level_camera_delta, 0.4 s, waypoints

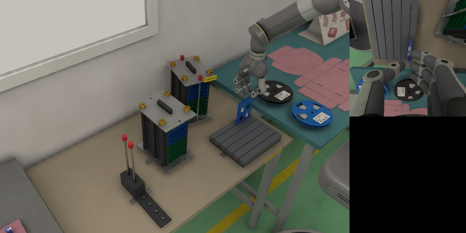R 331 863 1148, -1 100 0, -64 -1 77, 11, tips 0 -18 176, 30 16 178, 0 16 178, -30 16 178. Base. Camera 1826, 1 66 75, 100 -1 0

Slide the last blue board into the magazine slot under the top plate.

R493524506500500499499t500500500i500500500m500500500r500500500 B500500500
